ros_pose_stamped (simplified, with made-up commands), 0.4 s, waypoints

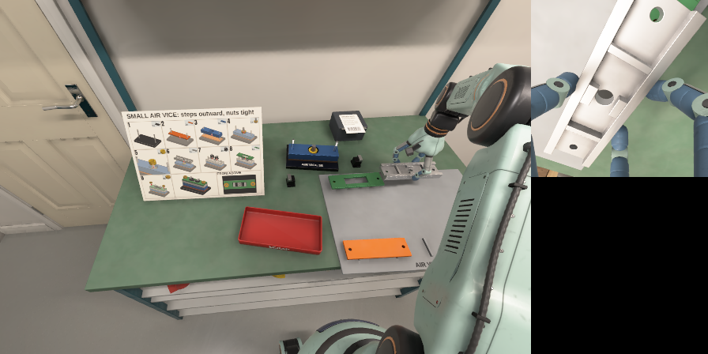R 517 -324 100, 0 1 -100, 100 -3 0, 62, tips 0 -49 146, 30 17 146, -29 17 146. Base. Head -5 52. Camera 44 203 700, 61 -5 -79, -9 -100 0
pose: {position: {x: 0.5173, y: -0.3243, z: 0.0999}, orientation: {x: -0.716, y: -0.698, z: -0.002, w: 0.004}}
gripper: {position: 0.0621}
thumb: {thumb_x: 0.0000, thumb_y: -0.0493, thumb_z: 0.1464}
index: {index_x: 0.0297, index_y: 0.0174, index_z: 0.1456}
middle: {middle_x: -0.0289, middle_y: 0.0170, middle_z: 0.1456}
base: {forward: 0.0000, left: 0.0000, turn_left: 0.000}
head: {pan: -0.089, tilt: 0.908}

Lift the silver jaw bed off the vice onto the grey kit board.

pose: {position: {x: 0.4867, y: -0.3789, z: 0.0434}, orientation: {x: -0.709, y: -0.705, z: -0.001, w: 0.004}}
gripper: {position: 0.0469}
thumb: {thumb_x: 0.0000, thumb_y: -0.0319, thumb_z: 0.1436}
index: {index_x: 0.0268, index_y: 0.0068, index_z: 0.1433}
middle: {middle_x: -0.0267, middle_y: 0.0058, middle_z: 0.1434}
base: {forward: 0.0001, left: -0.0003, turn_left: -0.001}
